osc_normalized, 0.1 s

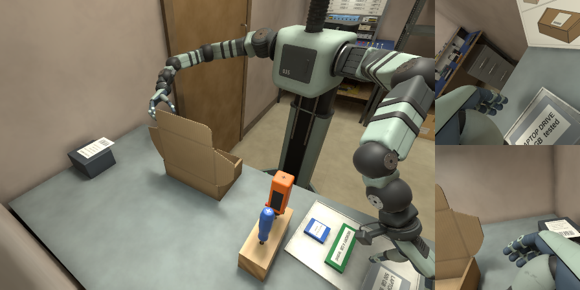R 589 -268 966, 6 86 -51, 100 -7 0, 60, tips 12 3 105, 18 75 106, 4 75 105, -11 76 102. L 511 558 881, 1 -1 -100, 6 -100 1, 81, tips 12 10 103, 18 -89 104, 3 -90 105, -10 -90 102. Base. Camera 927 461 1391, -51 -61 -61, -76 65 -2

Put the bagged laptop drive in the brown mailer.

[0.000, 0.000, 0.000, 0.000, 0.000, 0.000, -0.49, 0.000, 0.000, 0.000, 0.000, 0.000, 0.000, 0.000, 0.000, 0.000, 0.000, 0.000, 0.000, 0.000, 0.000, 0.000, 0.000, 0.000, 0.000, -1.00, 0.000, 0.000, 0.000, 0.000, 0.000, 0.000, 0.000, 0.000, 0.000, 0.000, 0.000, 0.000, 0.000, 0.000, 0.000]
